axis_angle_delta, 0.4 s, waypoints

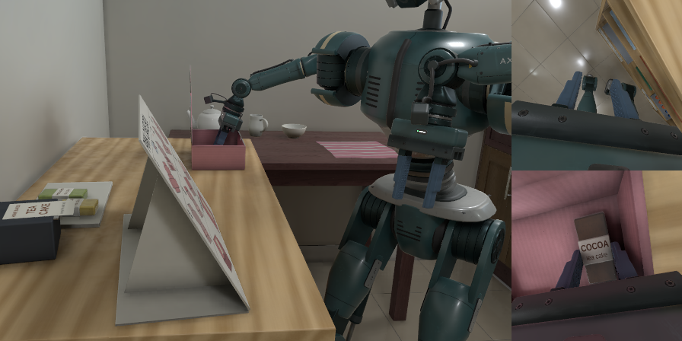R 53 -679 26, 29 -22 -93, -59 -80 1, 43. L 333 158 147, 20 -1 -98, 0 -100 0, 44. Base. Camera 1057 514 405, -68 -68 -28, -72 70 3

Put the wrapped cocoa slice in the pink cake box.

right position: 0.0 0.0 0.0; rotation: 0.11 0.99 0.00 0.5; gripper: 5.5
left position: 0.0 0.0 0.0
base: 0.0 0.0 0.0
